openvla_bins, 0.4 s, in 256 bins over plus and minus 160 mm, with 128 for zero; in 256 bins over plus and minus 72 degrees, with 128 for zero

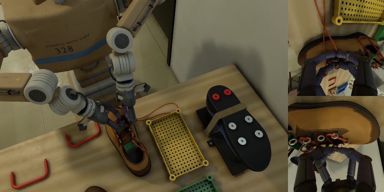R -79 90 760, 63 33 71, -41 -63 66, 13, tips 0 -15 130, 0 15 131. L -55 92 773, 4 82 57, 42 50 -76, 0, tips 0 9 130, 0 -7 131. Base. Camera 794, -5 -48 -88

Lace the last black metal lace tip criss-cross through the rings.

129 131 130 128 128 128 26 128 128 128 128 128 128 122 129 126 128 128 128 0 128 128 128 128 128 128 128 128 128
